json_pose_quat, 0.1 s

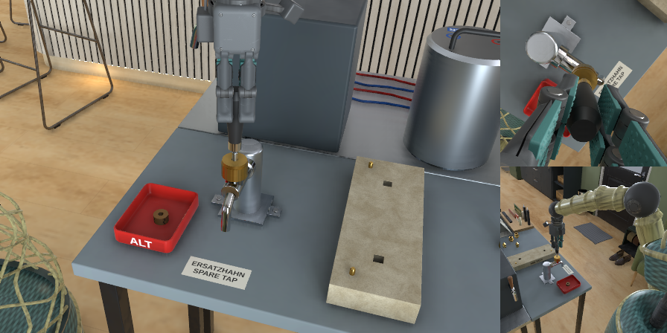R 722 -61 247, 0 0 -100, 23 -97 0, 22. Camera 858 -672 595, -15 80 -59, 98 20 3
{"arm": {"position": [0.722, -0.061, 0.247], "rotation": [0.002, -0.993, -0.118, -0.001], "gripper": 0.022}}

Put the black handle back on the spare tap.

{"arm": {"position": [0.722, -0.061, 0.246], "rotation": [-0.002, -0.993, -0.119, -0.002], "gripper": 0.036}}
